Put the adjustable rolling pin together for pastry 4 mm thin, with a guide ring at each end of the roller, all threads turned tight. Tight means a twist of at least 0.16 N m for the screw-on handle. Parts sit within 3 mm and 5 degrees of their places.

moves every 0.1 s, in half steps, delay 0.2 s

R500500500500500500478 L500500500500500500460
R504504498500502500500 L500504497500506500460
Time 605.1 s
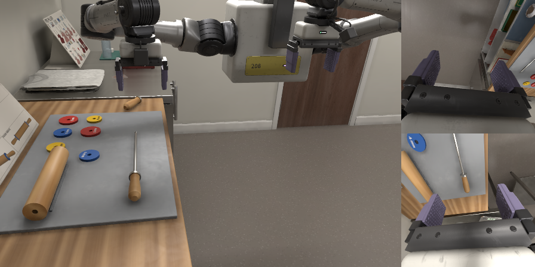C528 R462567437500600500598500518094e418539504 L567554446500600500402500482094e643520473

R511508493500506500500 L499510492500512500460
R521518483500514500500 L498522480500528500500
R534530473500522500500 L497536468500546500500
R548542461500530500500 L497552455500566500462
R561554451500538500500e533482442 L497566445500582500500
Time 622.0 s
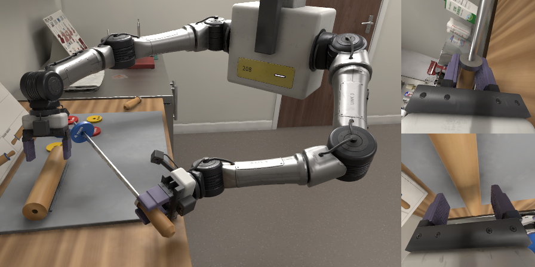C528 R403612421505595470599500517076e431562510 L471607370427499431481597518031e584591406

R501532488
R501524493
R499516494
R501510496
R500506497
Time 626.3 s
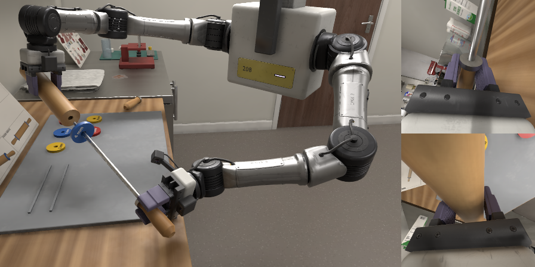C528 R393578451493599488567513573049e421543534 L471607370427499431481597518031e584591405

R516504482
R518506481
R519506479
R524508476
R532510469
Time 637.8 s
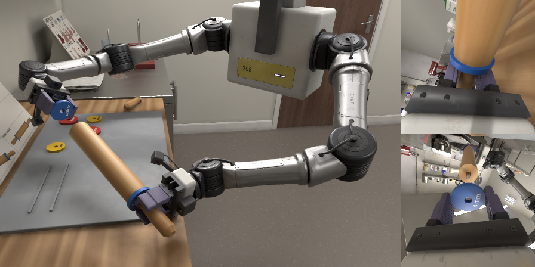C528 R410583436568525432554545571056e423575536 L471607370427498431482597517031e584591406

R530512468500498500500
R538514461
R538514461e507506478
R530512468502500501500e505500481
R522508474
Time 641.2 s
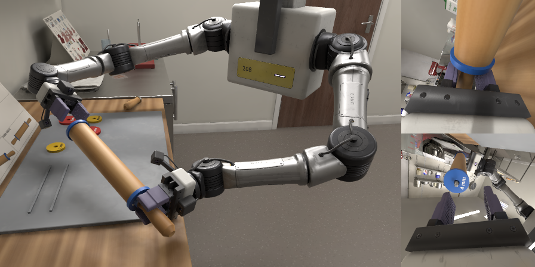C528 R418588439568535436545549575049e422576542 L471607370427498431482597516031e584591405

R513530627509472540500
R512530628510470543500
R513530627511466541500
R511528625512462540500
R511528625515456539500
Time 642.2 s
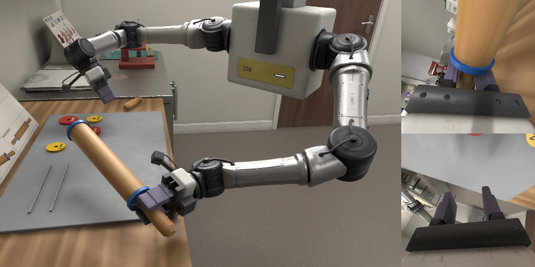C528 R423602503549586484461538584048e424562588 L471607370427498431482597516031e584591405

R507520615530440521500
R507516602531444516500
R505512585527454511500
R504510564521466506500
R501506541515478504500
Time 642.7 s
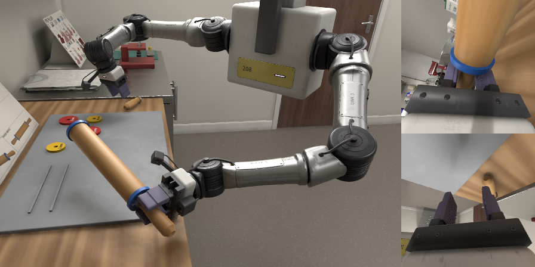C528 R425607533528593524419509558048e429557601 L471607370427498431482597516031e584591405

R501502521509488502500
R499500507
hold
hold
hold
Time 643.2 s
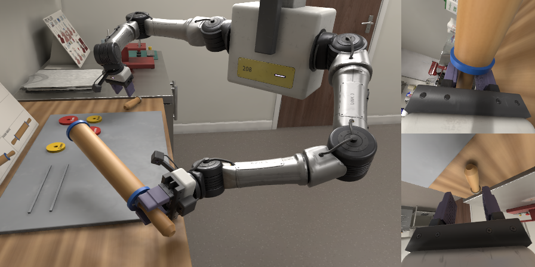C528 R426609543519590539410500543048e431555604 L471607370427498431482597516031e584591406

R500500497500498500500 B499499501
B494494508
R500500500500500500500 B487487518
B484483522
B488488516
hold
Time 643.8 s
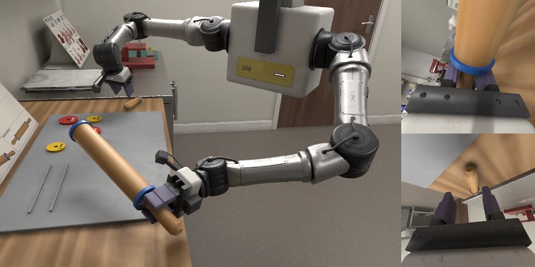C528 R425609542517590540408500540048e428555604 L475607371430498429482597516031e587591409

hold
hold
L498496499504500505500
hold
L499498502
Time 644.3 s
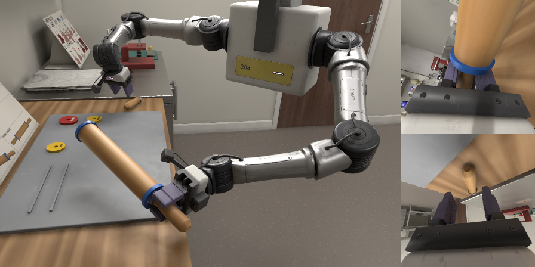C528 R424609542517590540408500538048e426555605 L478607372431498428481597515031e589591414

hold
hold
L498498499505500504500
hold
R500502500 L500498500502500504500
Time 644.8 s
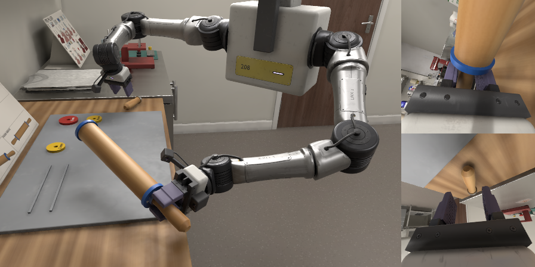C528 R424609543517590540408500538048e426555605 L478607372431498428481597516031e589591414

R502510504 L501496498500500503500
R503524512
R504540521 L498496499
R506552525
R509554525
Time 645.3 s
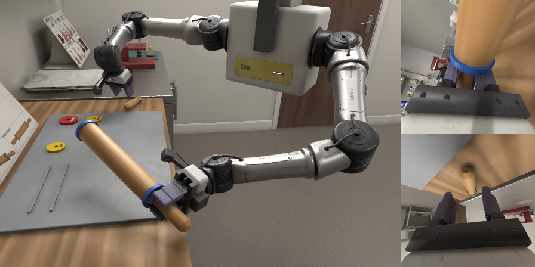C528 R424612545517590540408500538048e426555606 L478607372431498428481597516031e589591414

R510550523
R508542519
R505530514
R502518507
R500510503
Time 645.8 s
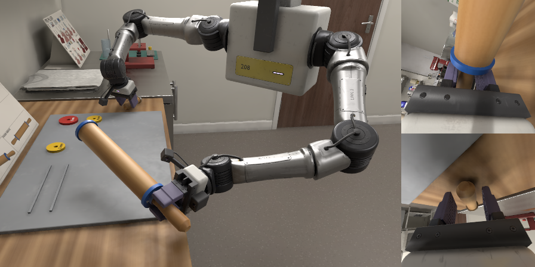C528 R427625551517590540408500538048e428554608 L478607372431498428481597516031e589591414

hold
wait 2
R498498499500500500460
R498500499500500500460
R498500499500500500460
hold
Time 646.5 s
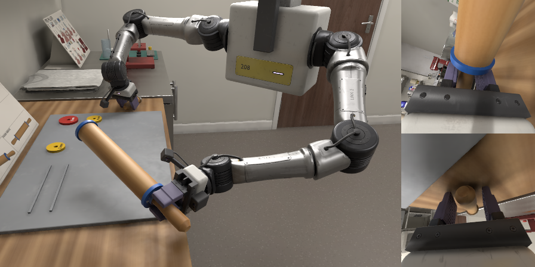C528 R427627552517590540408500538048e428554608 L478607372431498428481597516031e589591414

R501500498500500500460
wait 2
R498500499
R498498499
R498492499
R496484495500502503500
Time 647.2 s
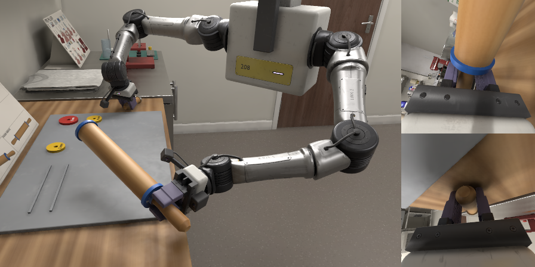C528 R427627552517590540408500538028e428554608 L478607372431498428481597516031e589591414

R492476484498504509500
R489468466494506518500
R482460445488512529500
R475458425482516539500
R467460403476522550500
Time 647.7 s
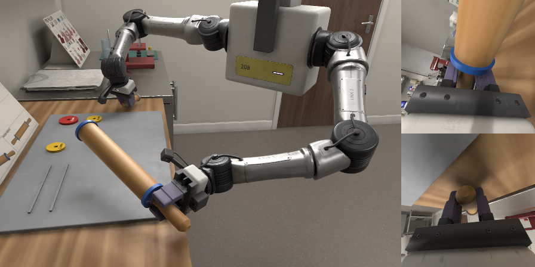C528 R426622549512592538409495541028e428554608 L478607373431498428481597516031e589591414

R466464387471524556500
R468466379465526559500
R470470375460528558500
R475472376459528556500e475540418
R480476376455526554500e480540408
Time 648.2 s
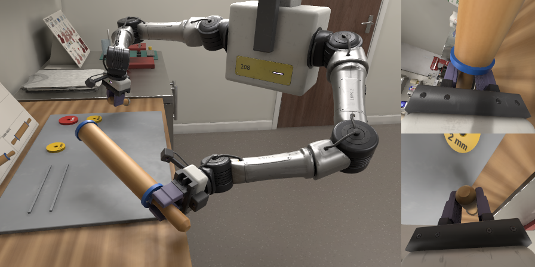C528 R418612524476595518427470561028e422561596 L478607372431498428481597516031e589591414

R487478373453522554500e484542406
R491482374449520552500
R496486375448520551500
R501492382449518546500
R504500397454512540500
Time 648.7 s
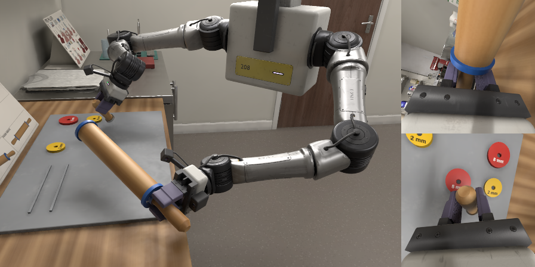C528 R414606495438579495456471585028e418572573 L478607372431498428481597516031e589591414

R505510418463508532500
R503518444473504522500
R501522466485502513500
R499522484492500507500
R499518494
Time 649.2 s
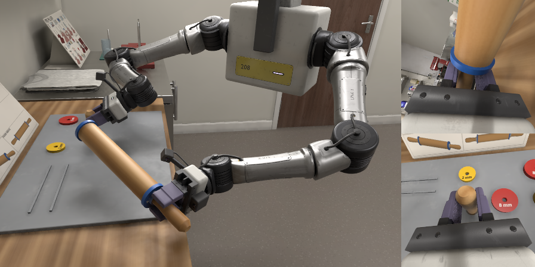C528 R414606468414546478474497596028e421583553 L478607372431498428481597516031e589591414

R498510499
R497504500
R498502499
hold
R500500500
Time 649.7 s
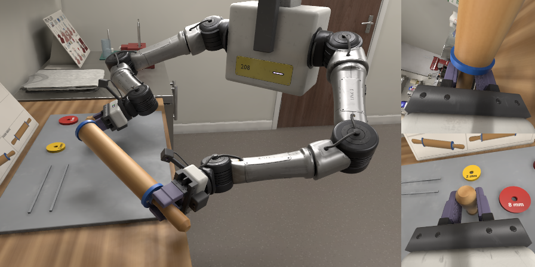C528 R414610466413542476474500596028e422586551 L478607373431498428481597516031e589591414

hold
hold
R498500499500500500520
hold
hold
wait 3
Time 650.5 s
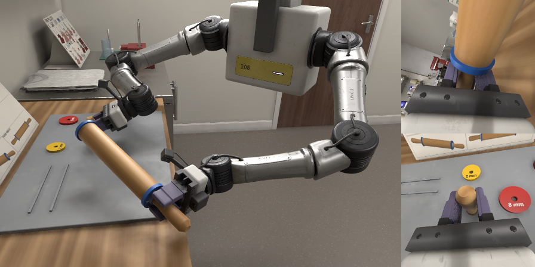C528 R414610466413542476474500596032e422586551 L478607372431498428481597516031e589591414

hold
R500500500501500496500
R500500500503500490500
R498502499507500478500
R497506498510500465500
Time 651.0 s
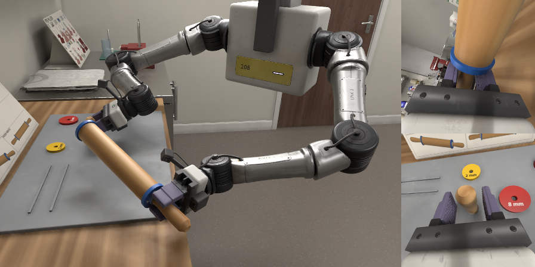C528 R414610466414544476474500596048e422586551 L478607372431498428481597516031e589591414

R497508498512500451500
R498508499516500444500
R501506498515500441500
R503506500515500438500
R504508501516500437500
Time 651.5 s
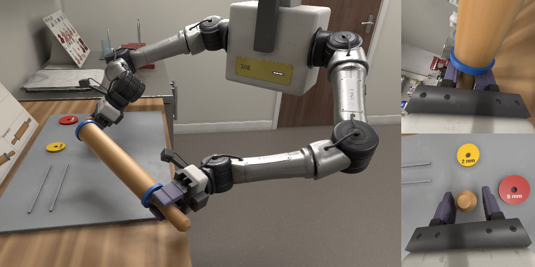C528 R414612466436575483474499596048e421583552 L478607373431498428481597516031e589591414

R504506501517500439500
R503504500516500444500
R503502500514500450500
R504500498509500462500
R503500500507500475500
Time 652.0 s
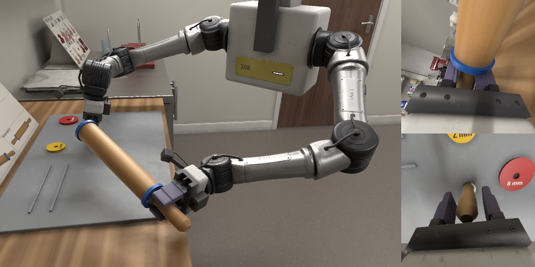C528 R415614466483599496474500596048e420582549 L478607372431498428481597516031e589591414

R500500500503500487500
R500500500
hold
hold
hold
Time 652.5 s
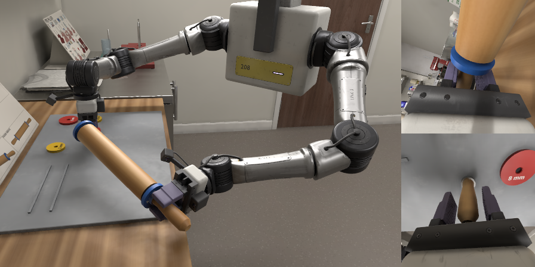C528 R415614466500600500474500597048e421582546 L478607372431498428481597516031e589591414

hold
R498500499500500500460
R498500499500500500460
R498500499500500500460
hold
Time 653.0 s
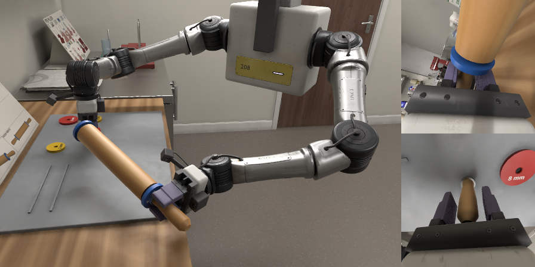C528 R415614466500600500474500597048e421582547 L478607372431498428481597516031e589591414

R501498498500500500460
R501498498500500500467
hold
hold
R498498499
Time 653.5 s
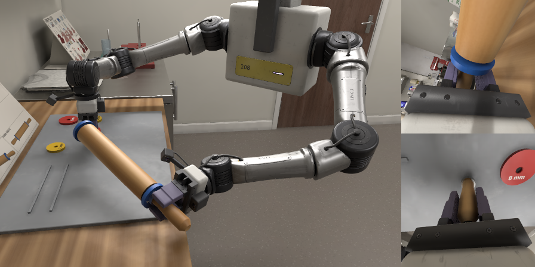C528 R416614466500600500474500597029e421582546 L478607372431498428481597516031e589591414

R498494499
R500486497
R499476492498498496500
R496468482492496491500
R493464467484492482500
R493462454474490475500
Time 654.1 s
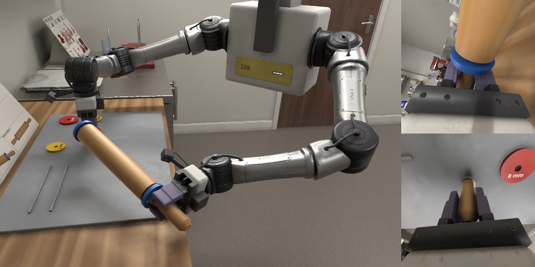C528 R416611465502600499473502596029e421581546 L478607372431498428481597516031e589591414

R491462443463486466500
R489464439454482462500
R489464443449480458500
R487460452445480457500
R486456459442482457500
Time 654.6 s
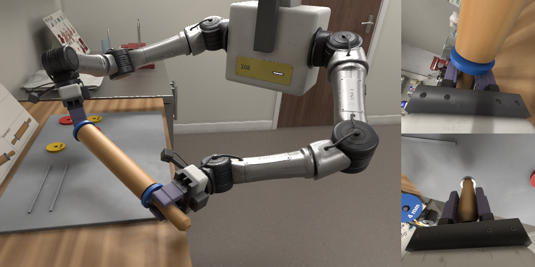C528 R414602454526593476467532589029e422581541 L478607372431498428481597516031e589591414

R487456467442484460500
R488456473441488462500
R487458477443490466500
R487462485451492472500
R491468488462494478500
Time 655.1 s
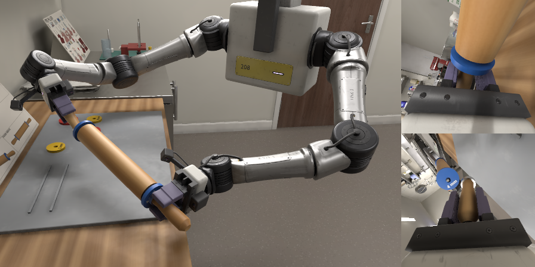C528 R410590443563550441479584550029e425587536 L478607372431498428481597516031e589591414

R493478492474498485500
R496488495485498491500
R497494498
R498498499498500499500
hold
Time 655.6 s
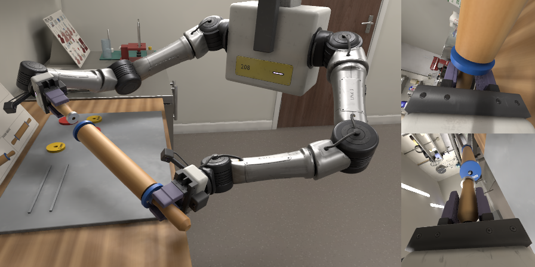C528 R409584441572523434492596525029e428590532 L478607372431498428481597516031e589591414

hold
hold
R504502495e498498503
R507504491
R517508485498500499500
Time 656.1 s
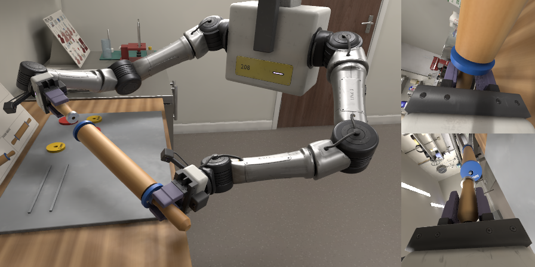C528 R408584441571523434492596525029e428590532 L478607372431498428481597516031e589591414

R524512478497500498500
R527516475497500498500
R524514476
R520510480498500499500
R515506484
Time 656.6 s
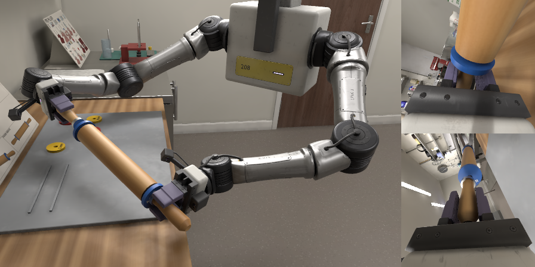C528 R414587437572521434493597524029e430593531 L478607372431498428481597516031e589591414

R511504489
R509504489
R507502491
R507502491
R506500495
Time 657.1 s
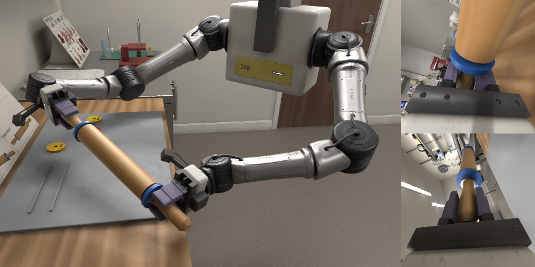C528 R417589433572521434494597523029e432595529 L478607372431498428481597516031e589591414

R504502495
R502500497
hold
hold
hold
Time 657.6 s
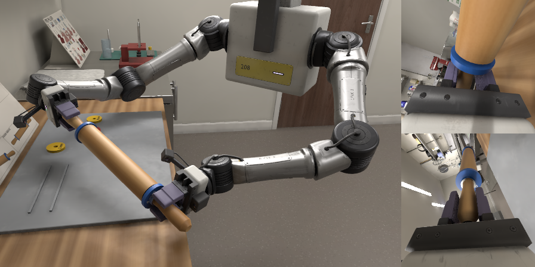C528 R418589432572521434494597523029e432595528 L478607372431498428481597516031e589591414

R501500498535510469505
R501500498568518436500e492490507
R500500497585524420500
R500498497587524421500
R501498498587524421500
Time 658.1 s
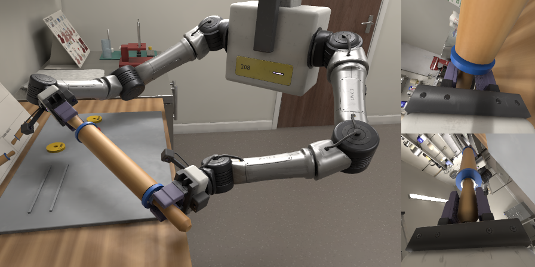C528 R418589432572520434523583550029e431595529 L478607372431498428481597516031e589591414

R501498498585526420500e490488510
R501500498585526420500
R500498497587524421500
R500500497588524419500e491486505
R500500497588526419500
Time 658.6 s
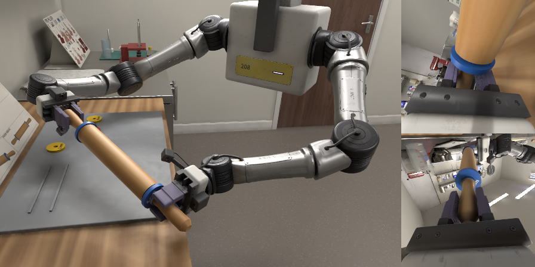C528 R419589432572521434568495573029e429592531 L478607372431498428481597516031e589591414

R501500498587526421500
R501498498587526421500e491486508
R500500497587526421500
R500500497587526421500
R500500497588526419500e489480507
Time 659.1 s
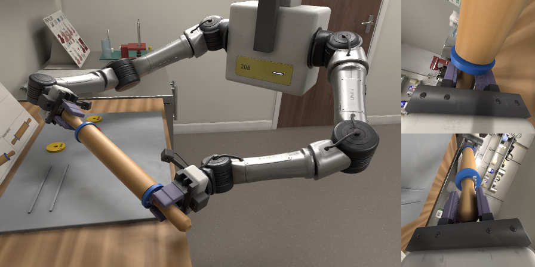C528 R419589432572521434543412519029e427588533 L478607372431498428481597516031e589591414

R500500497588526419500
R500500497587526421500
R501500498587526421500
R501500498585526420500e489480507
R501498498585524420500
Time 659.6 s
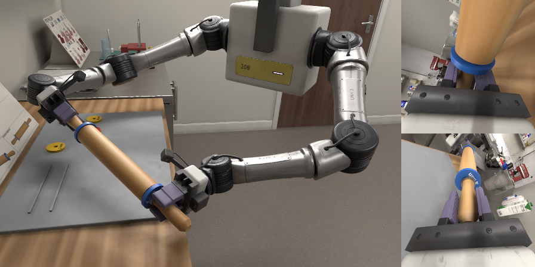C528 R418589432572521434472421445029e425584534 L478607372431498428481597516031e589591414

R500498497587524421500
R500498497587526421500e497494500
R501500498587526418500
R501500498585526420500e500502500
R501498498587526421500
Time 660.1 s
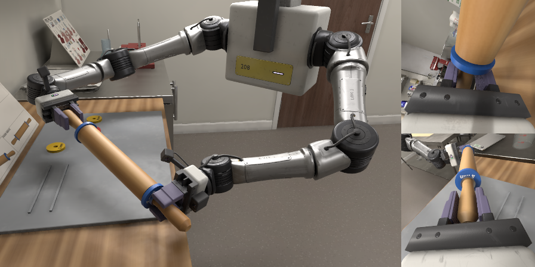C528 R418589432572521434431513429029e423580535 L478607372431498428481597516031e589591414

R501498496582524424510
R500500497552516452509
R500500497520506480500
hold
hold
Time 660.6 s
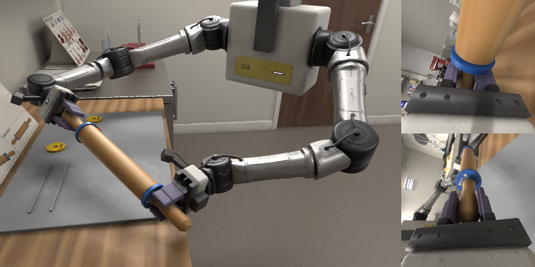C528 R419589432572521434450582472036e423578535 L478607372431498428481597516031e589591414

hold
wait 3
R500506503498502499505
R502512504492500504500
R500510503463492532500
R500502500431482563500e511530496
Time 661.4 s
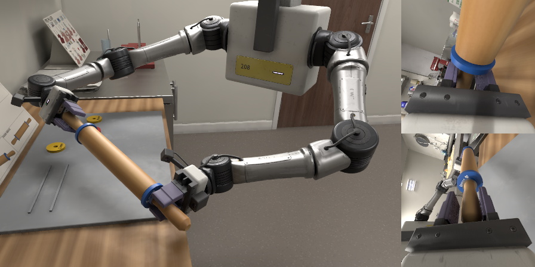C528 R419590432572520433451582472038e423579536 L478607372431498428481597515031e589591414

R498500499412478581500 L498496499505500506500
R498500499409476584500
R500498500409476584500
R500500497409476584500
R498500499408478586500e506514495
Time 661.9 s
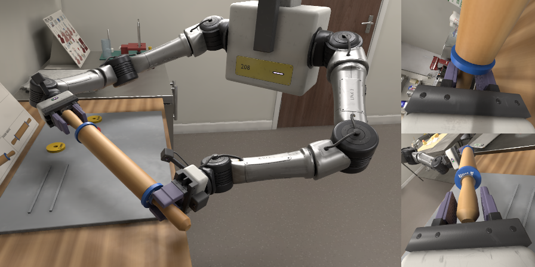C528 R419591433572519433431510429043e425586535 L478607372431498428480597516031e589591414

R500500497408478586500
R500498500410476587500
R500500500411476585500
R498498499409476584500
R500500497409476584500e508510493
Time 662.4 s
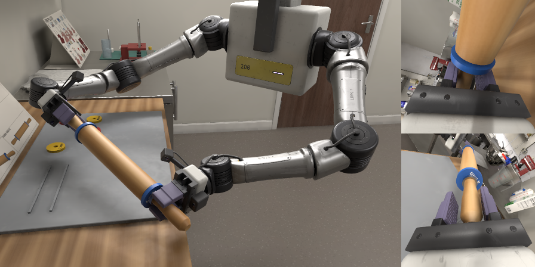C528 R419591433572519433476416451043e427590534 L478607373431498428480597516031e589591414

R500500497409476584500
R500498500409478584500
R500498500409478584500
R500500500410478587500
R500500497410476587500e507508491
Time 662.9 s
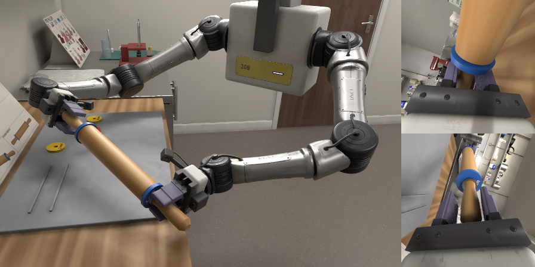C528 R419591433572518433548417529043e430594531 L478607372431498428480597516031e589591414

R498500499410476587500
R498498499408476586500
R500500500409476584500
R501500498409476584500e508506493
R498500499415480580500
